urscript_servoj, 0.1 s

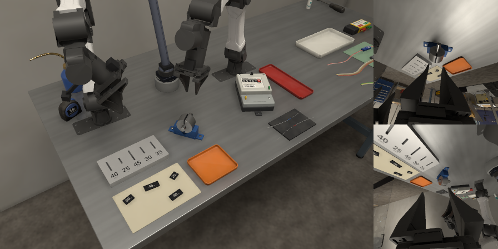R joints -15 -29 114 88 52 -84, 226 -273 182, 25 57 -78, -94 35 -4, 56. L joints 60 14 82 62 90 7, 244 -35 152, 18 -32 -93, 80 59 -5, 30. Camera 870 -440 731, -61 37 -70, 52 85 1
servoj([-0.2677, -0.5016, 1.9896, 1.5445, 0.9075, -1.4583]) # right
rq_move(65) # right
servoj([1.0504, 0.2406, 1.4340, 1.0892, 1.5654, 0.1263]) # left
rq_move(153) # left

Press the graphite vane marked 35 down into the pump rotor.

halt
